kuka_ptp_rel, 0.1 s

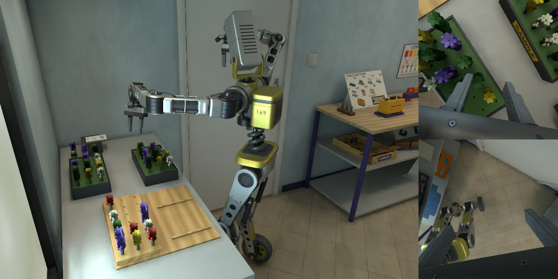R joints 10 129 17 104 -45 103 -158, 297 -359 475, 0 0 -100, 0 -100 0, 110. L joints 95 36 -96 76 84 -99 135, 531 267 225, -2 26 -97, 100 10 0, 48. Torso joints 458. Base. Camera -467 1410 839, 41 -81 -41, -89 -45 0

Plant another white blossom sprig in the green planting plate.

R: PTP_REL {A1 0.03, A2 -0.03, A3 -0.02, A4 0.08, A5 -0.02, A6 -0.04, A7 0.04}
L: PTP_REL {A1 -0.03, A2 4.14, A3 0.07, A4 3.28, A5 -0.71, A6 0.12, A7 -0.82}
